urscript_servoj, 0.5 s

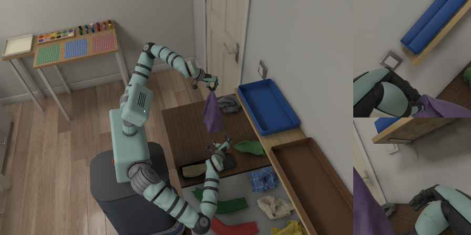R joints 51 54 -48 118 46 -29 106, 504 -14 960, -4 91 -41, 99 8 10, 55, tips 13 6 105, 18 73 105, 4 73 105. L joints 129 78 -90 115 105 -85 93, 526 178 1157, 16 0 -99, -99 2 -16, 0, tips 13 -29 105, 18 -41 105, 6 -41 106. Torso joints 203. Base. Camera 181 -884 2262, 8 64 -76, 97 -22 -9
servoj([0.8941, 0.9401, -0.8439, 2.0560, 0.8098, -0.5105, 1.8442]) # right
rq_move(82) # right
set_thumb([0.013, 0.006, 0.105]) # right
set_index([0.018, 0.073, 0.105]) # right
set_middle([0.004, 0.073, 0.105]) # right
servoj([2.2577, 1.3529, -1.5716, 2.0085, 1.8349, -1.4760, 1.6205]) # left
rq_move(255) # left
set_thumb([0.013, -0.029, 0.105]) # left
set_index([0.018, -0.041, 0.105]) # left
set_middle([0.006, -0.041, 0.106]) # left
set_torso([0.203])
set_base([0.000, 0.000, 0.0000])

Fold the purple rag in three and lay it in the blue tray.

servoj([0.8656, 0.9084, -0.8311, 2.0243, 0.7980, -0.4352, 1.8297]) # right
rq_move(80) # right
set_thumb([0.013, 0.005, 0.105]) # right
set_middle([0.004, 0.072, 0.105]) # right
servoj([2.3254, 1.3331, -1.5524, 1.9566, 1.9173, -1.5495, 1.6266]) # left
set_thumb([0.015, -0.053, 0.095]) # left
set_index([0.016, -0.027, 0.098]) # left
set_middle([0.004, -0.033, 0.101]) # left
set_base([0.000, 0.000, -0.0001])
